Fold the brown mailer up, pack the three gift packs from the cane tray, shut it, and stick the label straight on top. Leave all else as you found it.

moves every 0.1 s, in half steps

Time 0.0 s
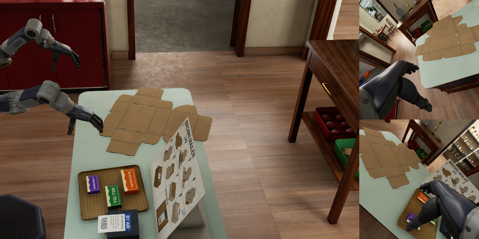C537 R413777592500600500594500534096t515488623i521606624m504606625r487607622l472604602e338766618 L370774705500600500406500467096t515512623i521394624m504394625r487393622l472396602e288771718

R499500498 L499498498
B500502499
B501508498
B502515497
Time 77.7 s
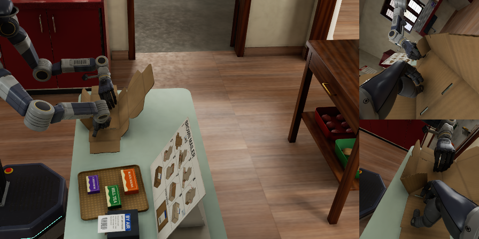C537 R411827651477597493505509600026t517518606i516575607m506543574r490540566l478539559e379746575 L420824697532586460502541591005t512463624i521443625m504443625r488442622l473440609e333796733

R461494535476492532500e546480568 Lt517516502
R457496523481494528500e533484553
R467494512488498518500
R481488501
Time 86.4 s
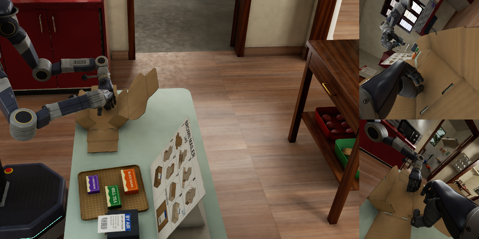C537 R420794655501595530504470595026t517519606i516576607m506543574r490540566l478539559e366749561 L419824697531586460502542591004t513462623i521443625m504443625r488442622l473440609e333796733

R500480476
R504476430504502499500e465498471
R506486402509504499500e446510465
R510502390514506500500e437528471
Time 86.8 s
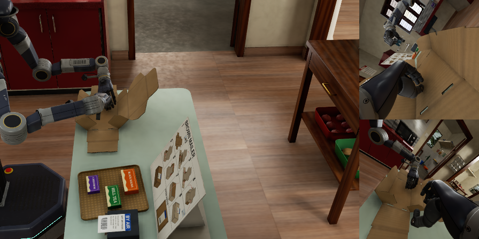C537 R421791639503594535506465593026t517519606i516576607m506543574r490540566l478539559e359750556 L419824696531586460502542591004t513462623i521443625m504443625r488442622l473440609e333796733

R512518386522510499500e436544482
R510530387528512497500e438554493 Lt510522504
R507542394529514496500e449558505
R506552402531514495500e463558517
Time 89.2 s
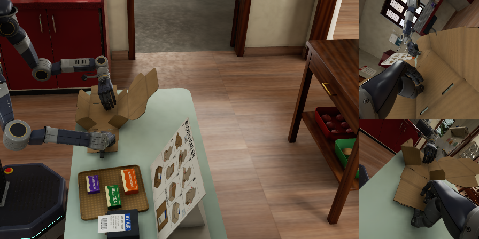C537 R425829622502598520504480598026t516519606i516576607m506543574r490540566l478539559e358762562 L419824696531586460502542591005t513463623i521443625m504443625r488442622l473440609e333796733

R496496518t501499501
R496484518e502492496 Lt511521504
R497464520506498501500t501501500e500484490
R495444523e499482488
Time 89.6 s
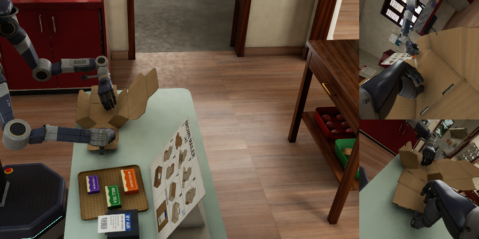C537 R424824623501598521504479598028t516516607i516576607m506543574r490540566l478539559e358760561 L419824696531586460502541591005t513463623i521443625m504443625r488442622l473440609e333796733

R493432535507500500500t501503499e498480487
R493424542509500499500e498476487
R492426550508500501500t501504499e504478492 Lt511520504
R489430557508500501500e510480497
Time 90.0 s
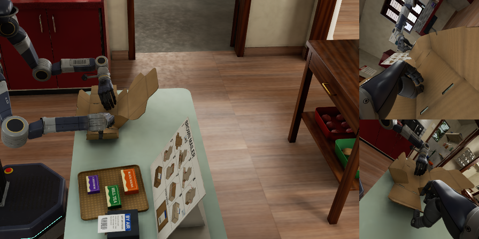C537 R423808633501597525504475597027t516518607i516576607m506543574r490540566l478539559e358755558 L419824697531586460502542591004t513462623i521443625m504443625r488442622l473440609e333796733

R489440567507500500500e514484502
R491448573507500500500e520486508
R489458577507500500500e524490513 Lt511520504
R489468577e527494517
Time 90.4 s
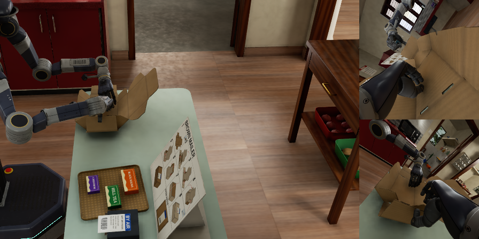C537 R421797649501595530504470595025t516519606i516576607m506543574r490540566l478539559e363752560 L419824697531586460502542591004t513462624i521443625m504443625r488442622l473440609e333796733

R491476563503500500500e523494515
R494480539e517490510
R497478490e493490490
R501478440504502499500e469496473 Lt511521504
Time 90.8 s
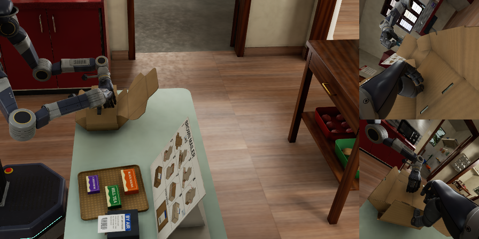C537 R420792652501595531504469595025t517520606i516576607m506543574r490540566l478539559e365749561 L419824697531586460502542591003t513461624i521443625m504443625r488442622l473440609e333796733

R507486404509504499500
R510498387513506498500t499500500
R510516384520510498500t500499500e433542479 Lt511522503
R512530383528512497500t500498500e437548491
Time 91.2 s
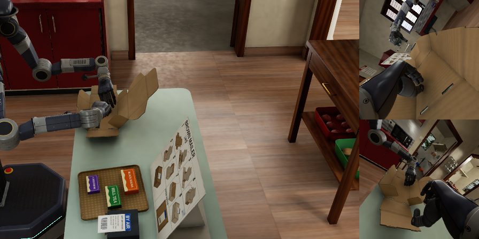C537 R422793627506590543509456590025t516520606i516576607m506543574r490540566l478539559e351755554 L419824697531586460502542591004t513462624i521443625m504443625r488442622l473440609e333796733

R511540389529512496500e447556506
R507552399532514497500e460558516 Lt511521504
R498574418538516495500e472564530
R490586441539514492500e485564540
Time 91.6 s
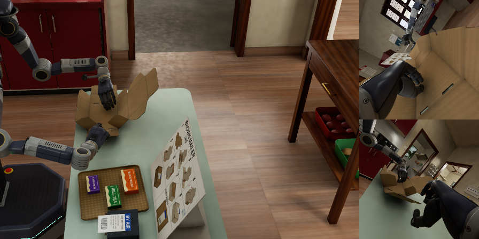C537 R423806607515574565517433572026t517518606i516576607m506543574r490540566l478539559e342768557 L419824696531586460502542591004t513462624i521443625m504443625r488442622l473440609e333796733

R492558471524508495500
R497520495
hold
hold
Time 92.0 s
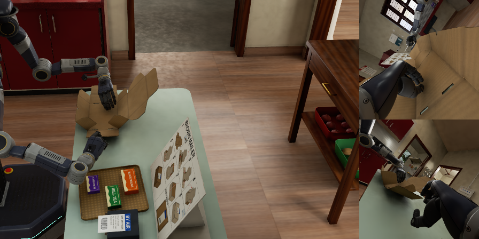C537 R422811605518569570517428567026t517518606i516576607m506543574r490540566l478539559e341774561 L419824697531586460502542591004t513462623i521443625m504443625r488442622l473440609e333796733

R501524519502500499500t499496503i499504503
R500546534503502498500t499495503i499505503
R500548542504500499500t499496502 Lt511520504
R499536540
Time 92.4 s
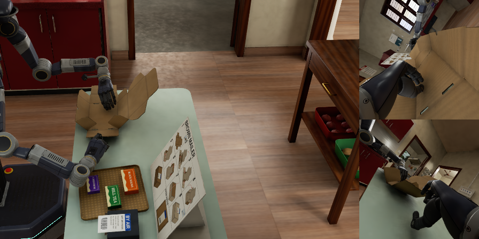C537 R422819612518567572517426565033t516514609i515580610m506543574r490540566l478539559e343778566 L419824697531586460502542591004t513462624i521443625m504443625r488442622l473440609e333796733

R499520543502500499500e498512511
R497502544502500499500
R494490546504496499500
R493478552504494499500 Lt511521503
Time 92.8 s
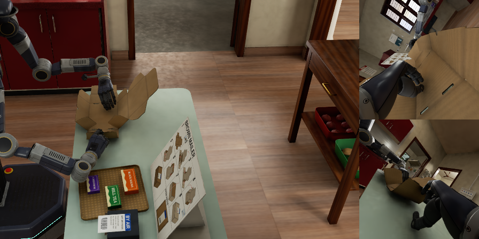C537 R422819621518565574515424563034t515514609i515581610m506543574r490540566l478539559e342780568 L419824696531586460502542591004t513462624i521443625m504443625r488442622l473440609e333796733

R495472558504492499500
R494474561504492499500e503504505
R493482562502492499500i500498500e506502505
R494492563499492498500e511502509
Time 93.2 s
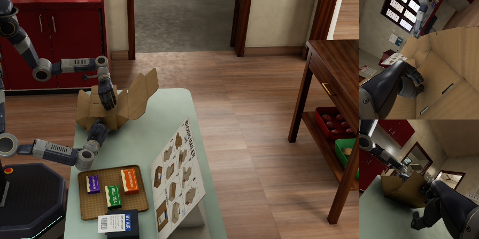C537 R420814634513563576511422562033t516514609i515580610m506543574r490540566l478539559e342782569 L419824696531586460502542591004t513462623i521443625m504443625r488442622l473440609e333796733

R495502565494490499500i500499501e517500510
R494512563488488501500e523498508
R494518561482490503500e526492506
R494522561475490503500e528486502
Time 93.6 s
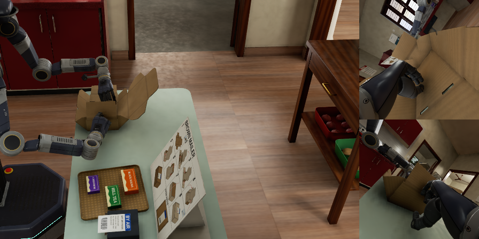C537 R419817648507571570506429571033t516514609i515579611m506543574r490540566l478539559e347781571 L419824696531586460502542591004t513462623i521443625m504443625r488442622l473440609e333796733

R494520553474492501500e529484499
R495514541477494502500i500501500
R499500513484498502500i500502500
R502488482490500500500 Lt511520504
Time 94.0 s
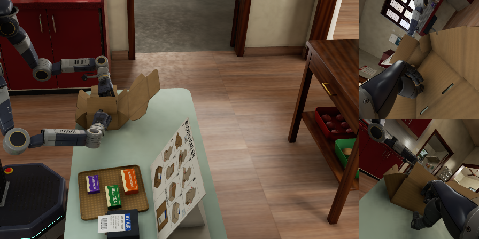C537 R418819653503581559504441581032t516514609i515579610m506543574r490540566l478539559e352777570 L419824697531586460502542591004t513462623i521443625m504443625r488442622l473440609e333796733

R506470444493502500500
R508456415496504501500i500502500e482468458 L492518499
R511444401491504501500e487452451 L489478505501496504500t511520504
R510436404484502502500i500500499e495440452 L484434516501492504500
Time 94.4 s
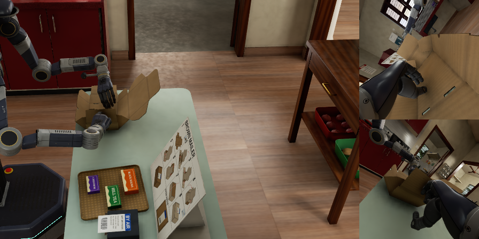C537 R421809634504584553507446584034t516514609i515581611m506543574r490540566l478539559e349770562 L418821697531587461500541591018t522476627i521443625m504443625r488442622l473440609e332796733

R507426431477500502500i500499500e503430456 L476406532498492501500t504508501
R502418469474500501500e516424464 L463404544501494502500t494489498
R500414514471500504500e531416475 L452428554503490508500t492485497
R497418554468500503500e549408489 L444454560506484515500t494487497
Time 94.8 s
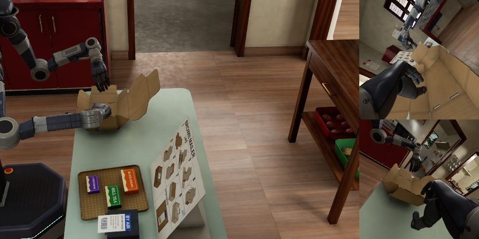C537 R422791629503594534508466594033t516514609i515580611m506543574r490540566l478539559e352753553 L410802707530589465491539592010t517468625i521443625m504443625r488442622l472440609e329797735

R493446583470500502500e559420507 L435482567513474525500
R489476599475502503500e564438523 L426504572516466533500t499497500
R488504607478504504500e570450539 L423516575517462534500
R487524613478504501500e576456554 L423520575518462536500
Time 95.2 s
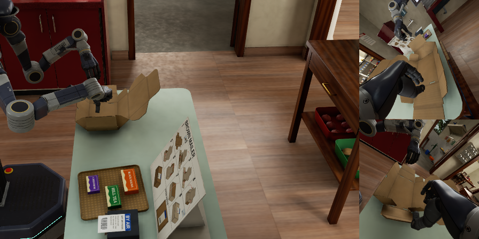C537 R419788651501599514510486598033t516514609i515580611m506543574r490540566l478539559e366737558 L393804724515597482460523589006t515464625i521443625m504443625r488442622l473440609e320800733

R486536614478504501500e580460571 L423520575520462538500
R485542607481506501500e577466583 L428520571518464536500
R488558583487504502500e558488574 L454512543511478522500e490504497
R491578556491502501500e538516556 L483504514
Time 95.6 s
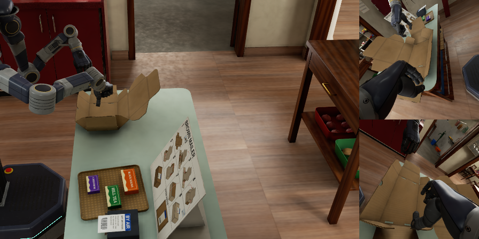C537 R417799671500600501512499599033t516514609i515580611m506543574r490540566l478539559e382730575 L380807736498600493439505579006t515464625i521443625m504443625r488442622l473440609e315800731

R497598527e521544539 L496500501502498503500
R499606508499502498500
R497600500 L499500498
R497584500
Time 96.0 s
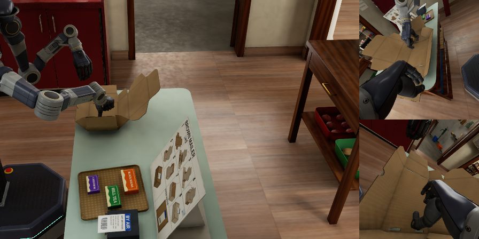C537 R416822673500600500513500599033t516514609i515580611m506543574r490540566l478539559e385741582 L380807736497600493439503579006t515464625i521443625m504443625r488442622l473440609e315801731

R499560498e495540511
R499540498e497526510
R499530498e497518507
R497524500
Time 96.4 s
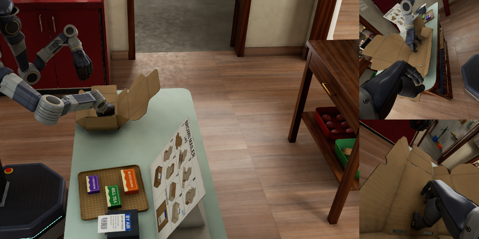C537 R417829673500600501513499599033t516514608i516579610m506543574r490540566l478539559e384748583 L380807736497600493439503579006t515464625i521443625m504443625r488442622l473440609e315801731

R498520497
hold
Rt500499502
Ri499501502
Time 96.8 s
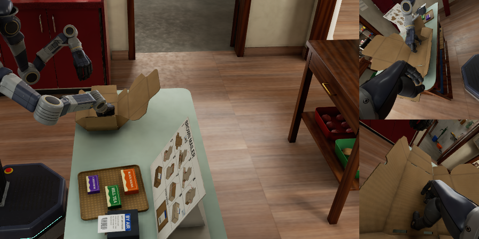C537 R417829673501600501513499599033t515514608i515580609m506543574r490540566l478539559e384749584 L380807736497600493439503579006t515464625i521443625m504443625r488442622l473440609e315801731

hold
Rt499499503i499501503
L503500500
Ri499502503 L503502500
R498520497
hold
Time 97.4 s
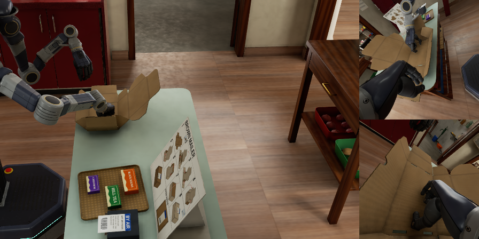C537 R417829674501600501514499599033t515513609i515579610m506543574r490540566l478539559e384748584 L380807736497600493439503579006t515464625i521443625m504443625r488442622l473440609e316801731

Rt499500503i499503503
Ri499504503
Lt500501500i500497501m500501500
Ri499505502 Lt499511502i499485503m500507494r500504497l500501499
Lt499528503i497469503m501516475r502516483l504511493
Lt500539500i496461499m502514459r503521463l508522476
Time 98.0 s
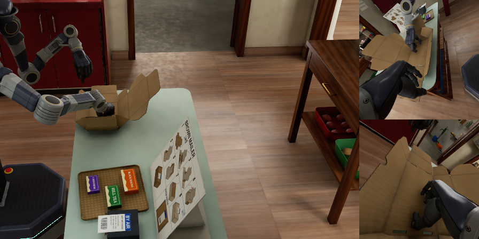C537 R417829674501600500514499599033t515513609i515579610m506543574r490540566l478539559e384748584 L380807736497600493439503579030t514483628i519419629m505456607r490454610l475448604e316801731

Ri499506502 Lt500536496i495468495m501504461r501512457l506519461
Lt501522495m501498480r500501466l502508462
Lm500499493r500498485l500499476
Ri499506502 Lm500499496r500499496l500499493
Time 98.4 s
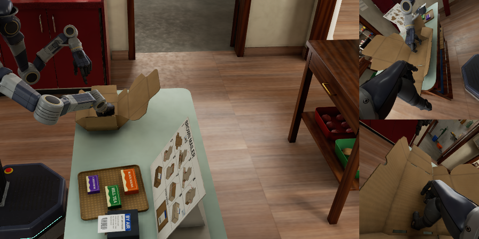C537 R416829674501600500514500599033t515514609i515579610m506543574r490540566l478539559e384748584 L380807736497600493439503579069t515511623i515396624m506457577r490461569l479462562e316801731

Lr501500498l500500498
Ri499507502 Ll500500499
hold
Rt499499503 Lr500499499l500499499
hold
Ri499507502
hold
Rt499498503 Lt500487502i500507501r500500499
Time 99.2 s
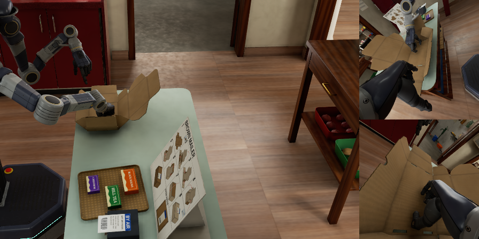C537 R416829673501600500514500599032t515514609i515580610m506543574r490540566l478539559e384748584 L380807736497600494439503579070t515511623i515396624m506456574r490460567l479461560e316801731

Lt500483500i500512501
Lt500484495i500511500
Ri498508502 Lt500487488i500506498
Lt500489484i500509488
